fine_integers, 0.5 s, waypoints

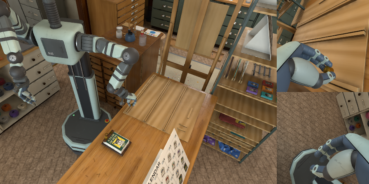R 404 -44 264, 0 51 -86, 1 -86 -51, 14, tips 12 25 105, 20 52 105, 6 52 105, -8 34 55. L 168 495 91, 0 0 -100, 53 -85 0, 8, tips 13 -27 104, 20 -47 105, 5 -49 105, -8 -36 47. Base. Camera 986 643 1048, -70 -9 -71, -17 98 4
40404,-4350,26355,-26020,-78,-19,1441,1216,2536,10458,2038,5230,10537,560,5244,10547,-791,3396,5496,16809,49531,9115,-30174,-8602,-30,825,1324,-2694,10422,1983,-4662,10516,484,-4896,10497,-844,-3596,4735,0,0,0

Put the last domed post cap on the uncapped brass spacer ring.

40452,-4391,26333,-26007,-75,-3,1471,1212,2541,10460,2040,5225,10538,562,5239,10550,-789,3396,5506,35123,43092,10488,-30941,-5419,-166,0,1454,-3579,10199,1916,-4154,10314,455,-4434,10306,-840,-3519,4798,2,-3,0
